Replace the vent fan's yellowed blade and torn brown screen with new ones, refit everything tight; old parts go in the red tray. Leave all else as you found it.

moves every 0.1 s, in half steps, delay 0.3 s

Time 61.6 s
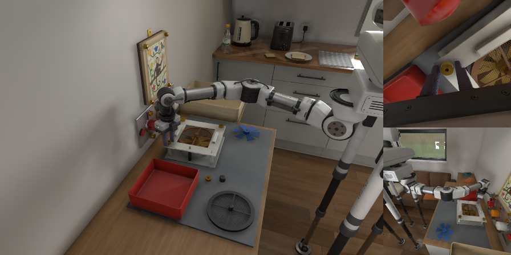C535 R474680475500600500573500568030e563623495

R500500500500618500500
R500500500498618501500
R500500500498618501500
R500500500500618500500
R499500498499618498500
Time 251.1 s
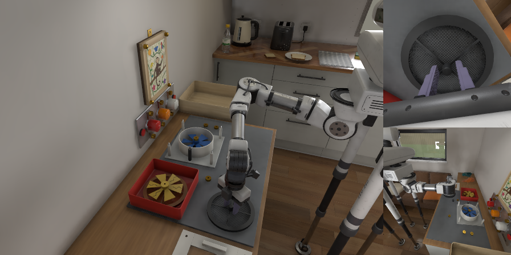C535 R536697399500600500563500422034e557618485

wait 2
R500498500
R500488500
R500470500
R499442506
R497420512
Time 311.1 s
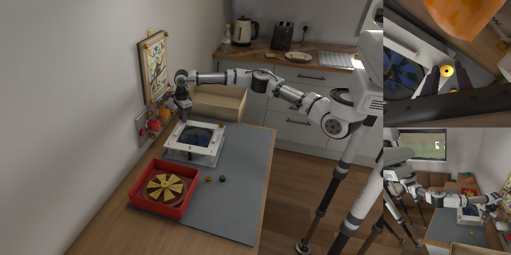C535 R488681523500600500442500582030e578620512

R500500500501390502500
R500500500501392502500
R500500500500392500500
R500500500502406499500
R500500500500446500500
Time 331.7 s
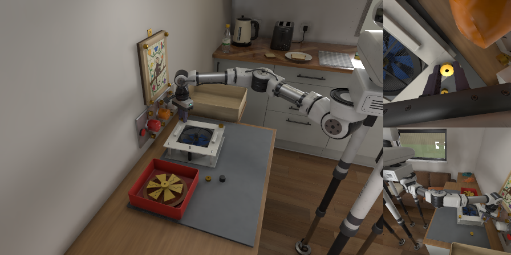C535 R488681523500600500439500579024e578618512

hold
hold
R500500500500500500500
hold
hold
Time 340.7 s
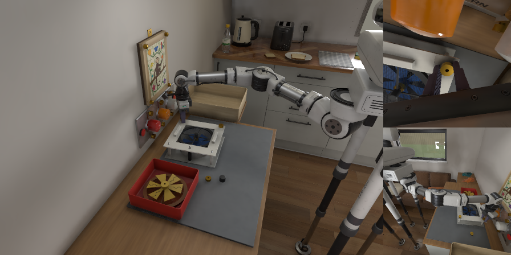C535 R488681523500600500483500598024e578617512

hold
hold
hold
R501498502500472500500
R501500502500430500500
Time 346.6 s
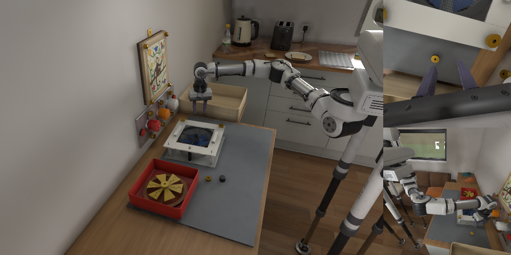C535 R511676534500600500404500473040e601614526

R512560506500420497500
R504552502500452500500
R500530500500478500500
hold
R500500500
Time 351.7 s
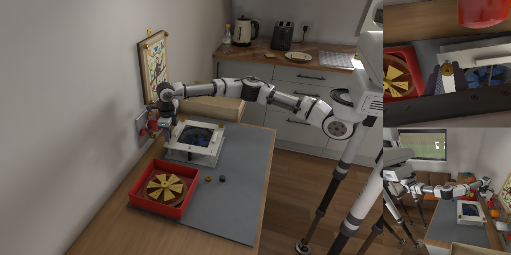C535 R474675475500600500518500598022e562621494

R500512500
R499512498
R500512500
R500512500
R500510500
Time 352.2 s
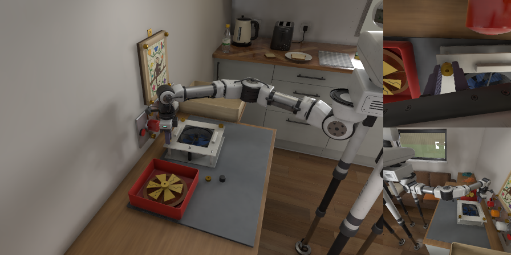C535 R474678475500600500508500600022e562622495

R500508500
R500504500
R500502500
hold
hold
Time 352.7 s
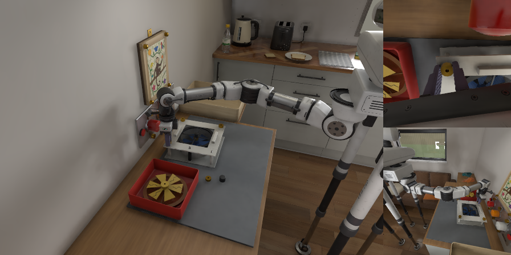C535 R474681475500600500508500600022e562624495

R500504500500546500500
R500504500498594501500
R501504502498616501500
R501504502498618501500
R501504502498620501500
R501504502498620501500
R501504502498620501500
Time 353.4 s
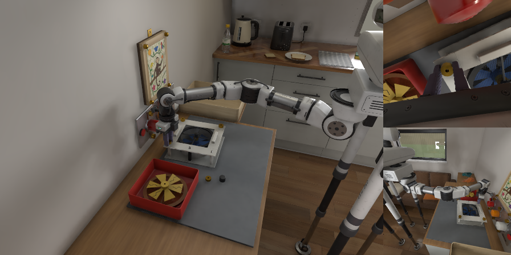C535 R474681475500600500557500582022e562623495

R501504502498618501500
R503504500498618501500
R503504500498620501500
R503504500498620501500
R503504500500620500500
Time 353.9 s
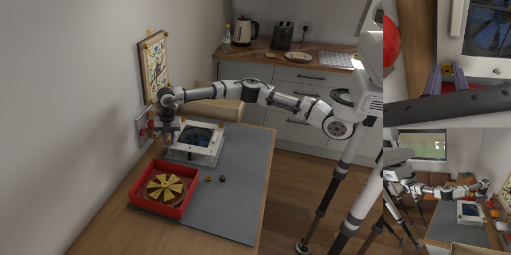C535 R474681475500600500600500491022e562622495

R503504500499620498500
R503504500499620498500
R502504499499618498500e500506500
R502504499498618501500
R502504499498620501500
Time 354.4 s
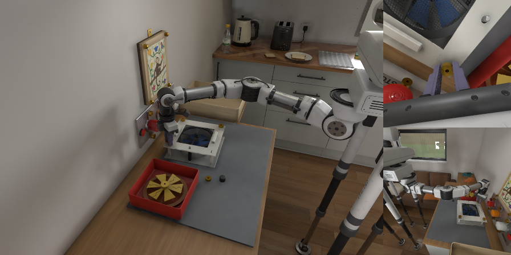C535 R474681475500600500541500409022e563621495

R502504499497620500500
R502504499497620500500
R502504499497620500500
R502504499497620500500
R502504499497618500500
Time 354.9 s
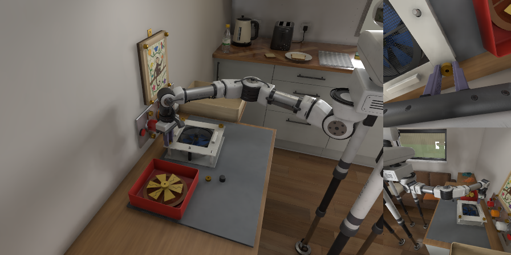C535 R474681475500600501441500419022e563621495

R502504499497618500500
R500504500498620501500
R500504500498620501500
R500504500498612501500
R500504500500572500500
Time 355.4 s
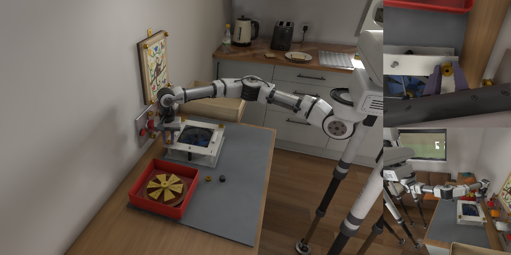C535 R474681475500600500401500511022e562620495

R500504500500530500500
hold
hold
R500500500
hold
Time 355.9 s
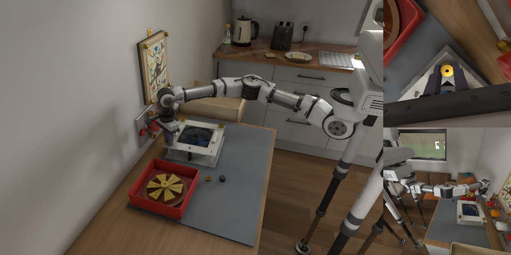C535 R474681475500600500435500576022e562619494

hold
hold
R500500500500500500510
R500500500500500500508
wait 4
R500500500500496500500
R500502500500462500500
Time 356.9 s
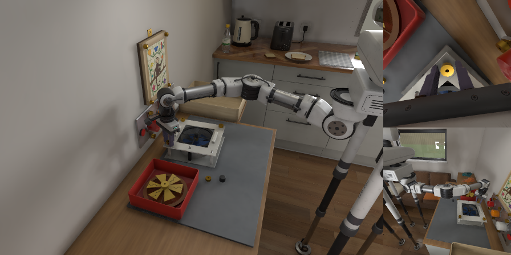C535 R474681475500600500435500576030e562619494

R500504500500418500500
R500504500500390500500
R500502500500382500500
R500500500500382500500
R500498500502382499500
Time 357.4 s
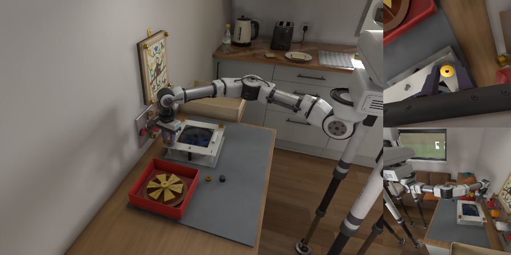C535 R474681475500600500412500547030e562619495

R500500500502382499500
R500500500500382500500
R500500500500382500500
R500498500501382502500
R500500500501382502500
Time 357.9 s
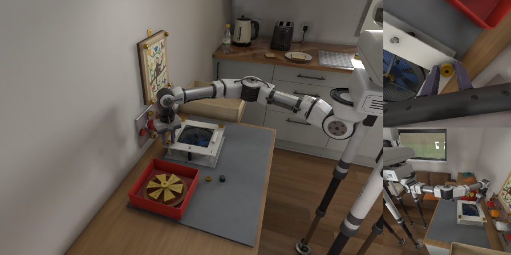C535 R474682475501600500416501446030e562621494

R501500502500382500500
R500500500500382500500
R500500500500382500500
R500500500502382499500
R500500500502382499500
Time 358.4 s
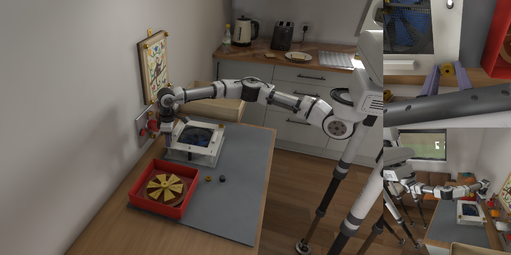C535 R474681475500600500506500400030e563622495

R499500498500382500500
R500500500500382500500
R501500502500382500500
R500500500500382500500
R500500500500382500500
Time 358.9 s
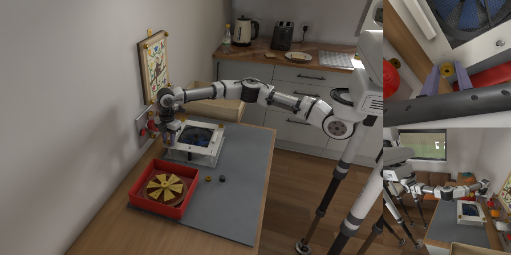C535 R474681475500600500590500456030e562622495

R500500500500382500500
R500500500501382502500
R500500500501382502500
R500498500502382499500
R500498500502386499500
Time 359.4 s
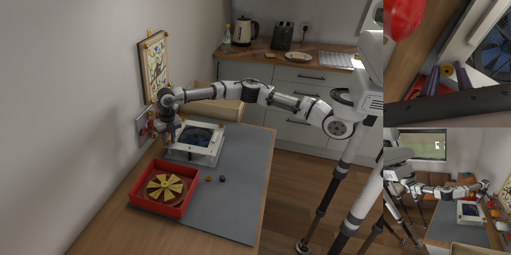C535 R474681475500600500582500557030e562623495

R500500500500420500500
R501500502500464500500
R500500500
hold
R500500500500502500470
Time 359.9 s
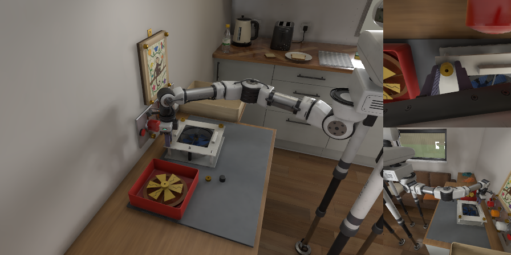C535 R474681475500600500509500600030e563623495

R500500500
R500500500500500500500
hold
R501500502500502500500
R500500500500538500500
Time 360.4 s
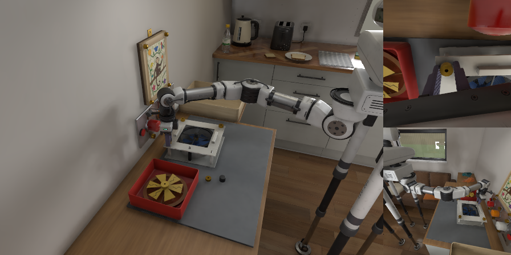C535 R474681475500600500508500600023e563623495

R500500500500584500500
R500500500500610500500
R500500500500616500500
R500500500500618500500
R500500500498620501500
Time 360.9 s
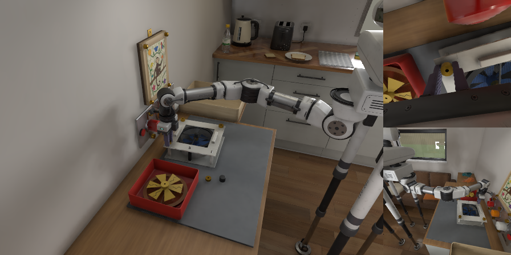C535 R474681475500600500544500590022e562623495

R501500502498618501500
R501500502498618501500
R500500500498618501500
R500500500498618501500
R501500502498618501500
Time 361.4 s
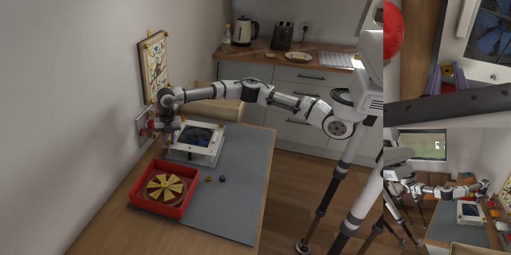C535 R474681475500600500600500506022e562622495

R501500502498618501500
R501500502498618501500e504502505
R501500502500620500500
R503502500500620500500
R503502500500618500500
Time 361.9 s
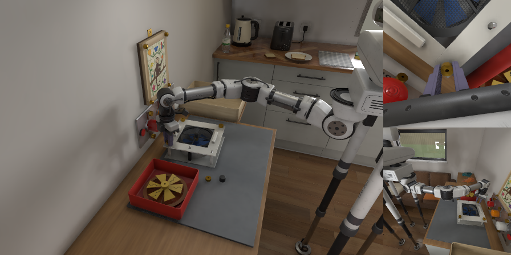C535 R474681475500600500554500416022e562621495

R503502500498618501500
R502502499498618501500
R502502499497618500500
R502502499497618500500
R502502499497618500500
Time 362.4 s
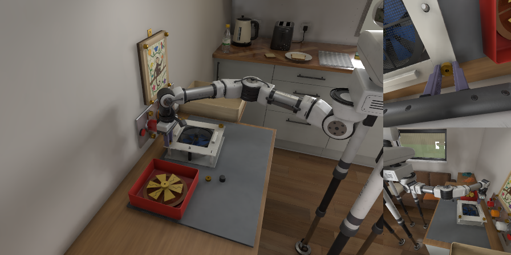C535 R474681475500600500453500412022e563621495

R502502499498618501500
R502502499498618501500
R502502499497618500500e501502502
R502502499497618500500
R500502500498616501500
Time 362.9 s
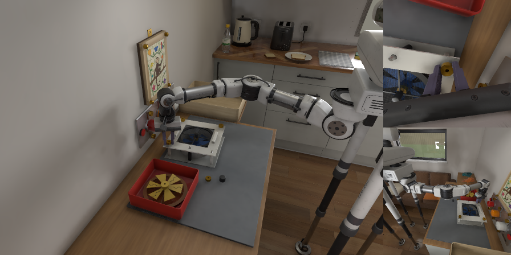C535 R474681475500600500400500498022e563619495

R500502500500580500500
R500502500500536500500
hold
hold
R500502500500498500510
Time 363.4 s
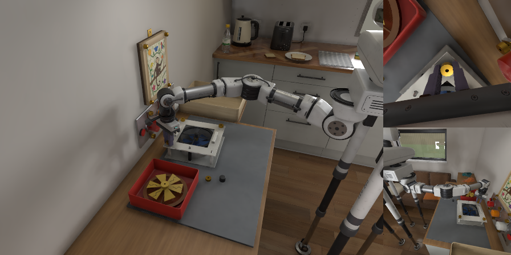C535 R474681475500600500434500576022e563619494

R500502500500498500508
hold
hold
R500498500500498500500
R500498500500462500500
R500500500500416500500
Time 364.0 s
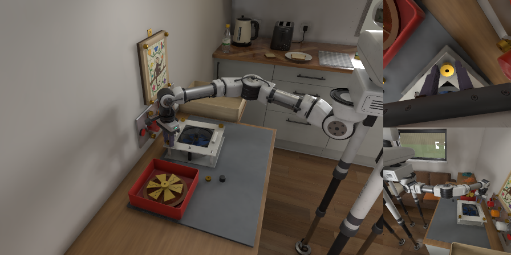C535 R474682475500600500435500576032e563619494

R500500500500390500500
R500500500500384500500
R500500500500382500500
R500500500500382500500
R500500500500382500500
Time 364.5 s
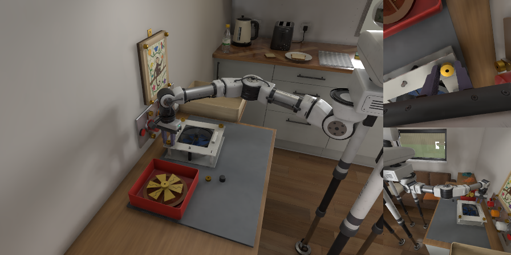C535 R474681475500600500407500537030e563619495

R500500500501382502500
R500500500501382502500
R500500500503382500500
R499500498502382499500
R499500498500382500500
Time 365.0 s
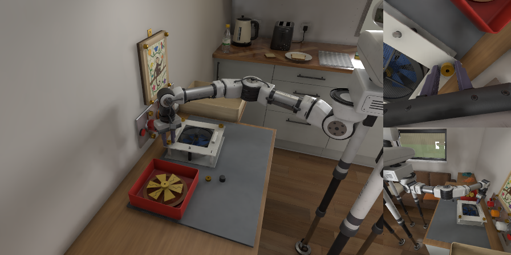C535 R474681475500600500422500437030e563621495

R500500500500382500500
R501500502500382500500
R500500500500382500500
R500500500500382500500
R500500500502382499500
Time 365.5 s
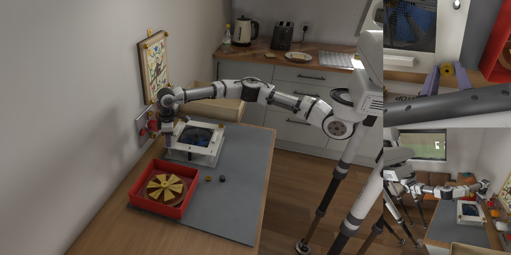C535 R474681475500600500516500401030e563622495

R500500500503382500500
R500500500500382500500
R500500500500382500500
R500500500500382500500
R500500500500382500500
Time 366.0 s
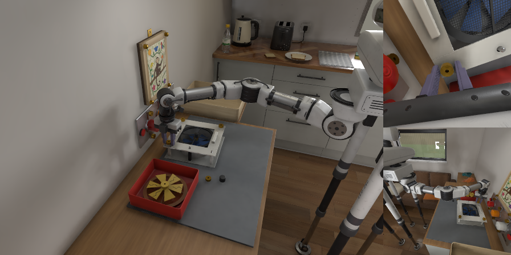C535 R474681475500600500594500466030e562622495

R500500500500382500500
R500500500500382500500
R500500500503382500500
R500500500503384500500
R500500500500420500500
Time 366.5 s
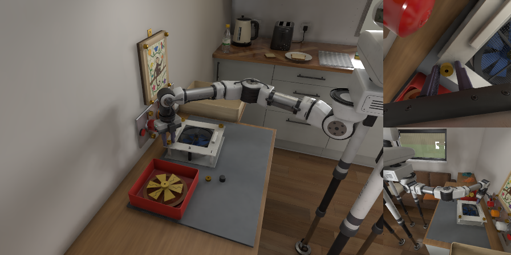C535 R474681475500600500576500565030e563623495

R500500500499466498500
R500500500500492500500
hold
hold
R500500500500502500470
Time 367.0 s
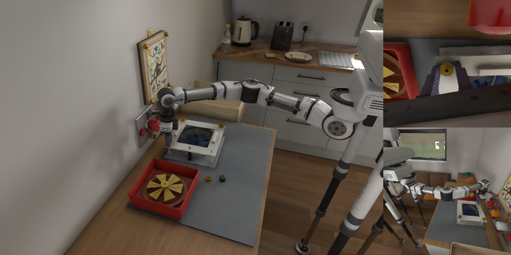C535 R474681475500600500508500600030e563624495

hold
hold
hold
hold
hold
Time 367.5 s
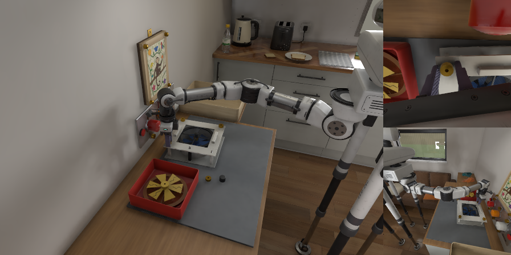C535 R474681475500600500508500600030e563624495

R500500500500502500500
R500500500500538500500
R500500500500582500500
R500500500500610500500
R500500500497618500500
R500500500498618501500
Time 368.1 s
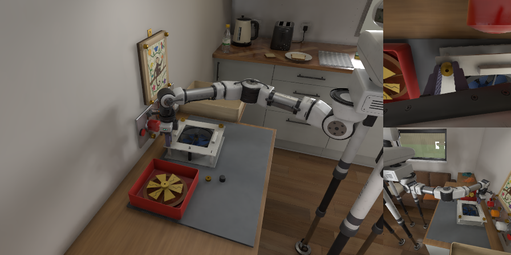C535 R474681475500600500518500598022e563623495

R500500500498618501500
R500500500498618501500
R500500500498618501500
R501500502498618501500
R501500502498618501500
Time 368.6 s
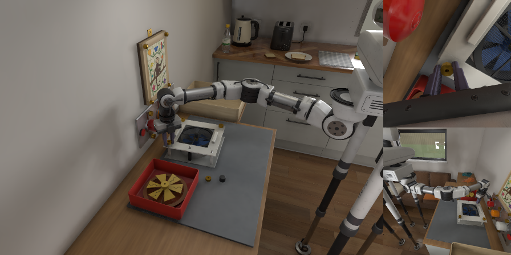C535 R474681475500600500593500536022e562623495

R501500502498618501500
R501500502498618501500e504502505
R501500502498620501500
R501500502500620500500
R503500500500618500500
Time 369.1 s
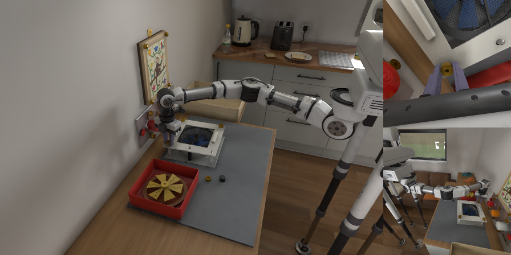C535 R474682475500600500578500437022e562622495

R503500500498618501500
R503500500498618501500
R502500499497618500500
R502500499497618500500
R502500499497618500500
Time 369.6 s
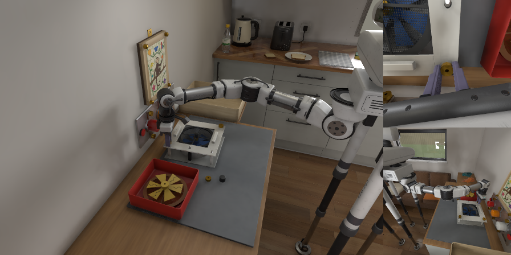C535 R474682475500600500483500402022e563621495

R502500499498618501500
R502500499498618501500
R502500499498618501500e500506503
R502500499498618501500
R502500499498618501500
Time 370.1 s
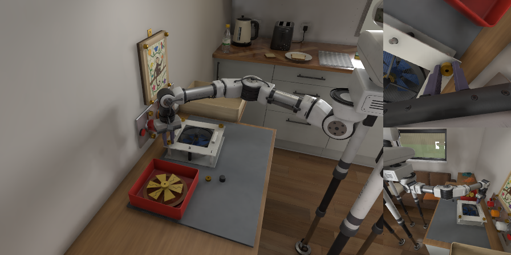C535 R474682475500600501406500467022e562620495

R502500499498616501500
R499500498498580501500
R499500498498536501500
hold
hold
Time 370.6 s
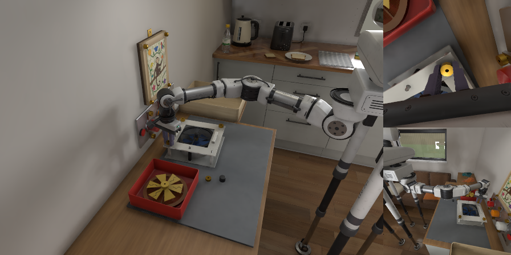C535 R474682475500600501424500565022e562620495

R500500500498498501510
R500500500498498501508
hold
hold
R500500500500498500500
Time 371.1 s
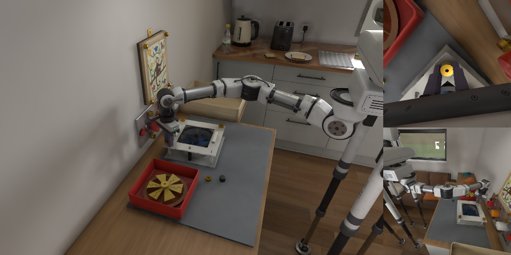C535 R474682475500600500435500576022e562620494

R500500500500466500500
R500500500500424500500
R500500500500398500500
R500500500500390500500
R500500500500390500500
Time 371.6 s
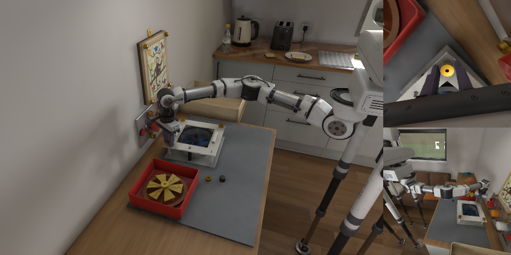C535 R474682475500600500429500570030e562620495

R500500500501390502500
R500500500501390502500
R500500500501390502500
R499500498502392499500
R500500500502392499500
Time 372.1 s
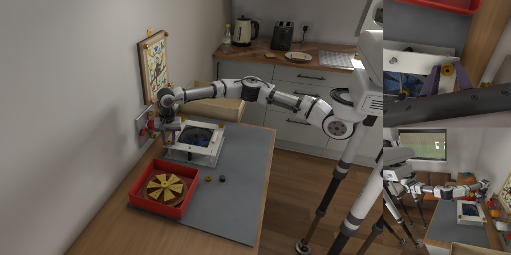C535 R474682475500600500402500483030e563621495

R500500500500390500500
R501500502500390500500
R500500500500390500500
R499502498500390500500
R500502500500390500500
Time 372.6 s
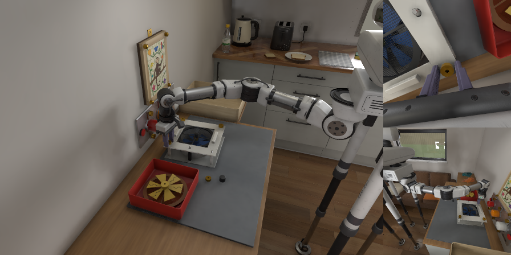C535 R474682475500600500459500409030e563622495

R500500500501394502500
R500498500501426502500
R500500500500468500500
R500500500
hold
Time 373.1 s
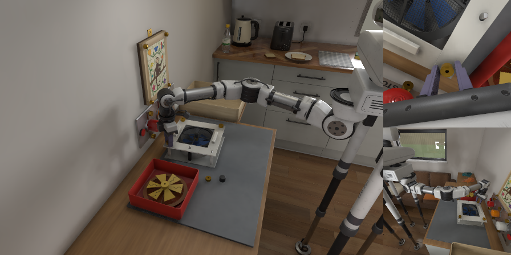C535 R474682475500600500553500415030e563623495

R500500500500500500470
R500500500
hold
hold
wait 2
R500500500500504500500
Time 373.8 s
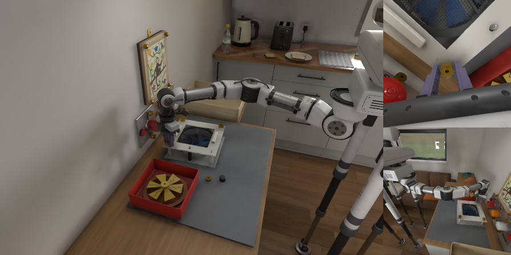C535 R474682475500600500565500424030e563623495

R500500500500536500500
R500498500500576500500
R500498500500602500500
R500498500500608500500
R500498500500610500500
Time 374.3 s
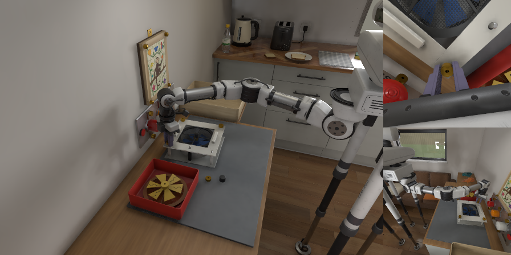C535 R474682475500600500557500418022e563623495

R500498500498610501500
R500498500498610501500
R500498500497608500500
R500498500497608500500
R500498500498610501500
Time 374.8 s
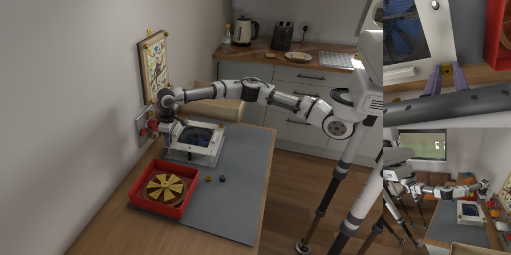C535 R474682475500600500467500406022e563621495

R500500500498610501500
R500500500498610501500
R500500500498604501500
R500500500498596501500
R500500500498566501500
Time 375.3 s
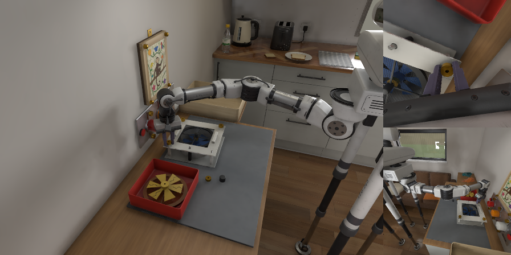C535 R474682475500600500403500475022e562620495

R500500500500530500500
hold
hold
R500500500500502500518
hold
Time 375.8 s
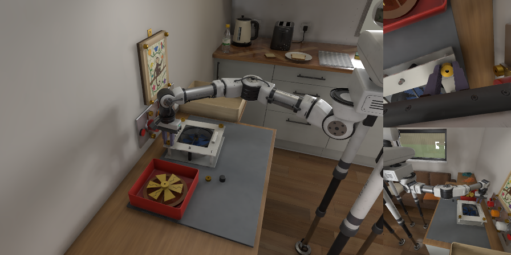C535 R474682475500600500408500539022e562619495

hold
hold
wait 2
R502490499500498500500
R505466496500488500500
R515452489500466500500
